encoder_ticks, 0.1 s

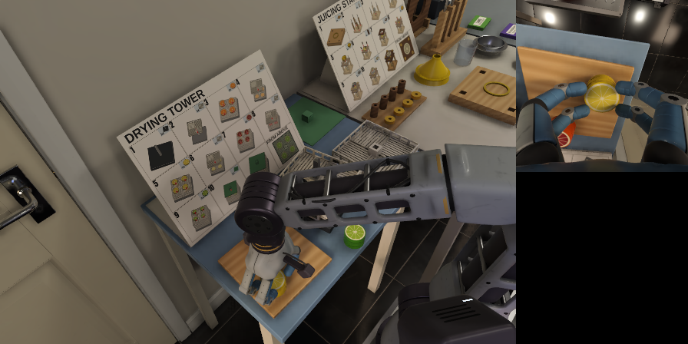R joints -32 -12 122 0 70 -67, 570 169 839, 0 0 -100, -16 99 0, 36, tips 18 -27 131, 18 25 131, -18 27 131, -18 -26 131. Torso joints 80. Camera 301 393 1538, 52 -44 -73, -71 -70 -9
1685,1912,3438,2049,2841,1285,36,18,-27,131,18,25,131,-18,27,131,-18,-26,131,80

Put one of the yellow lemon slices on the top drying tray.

1687,1907,3420,2049,2863,1283,20,18,-25,130,18,20,129,-18,22,129,-18,-21,129,79
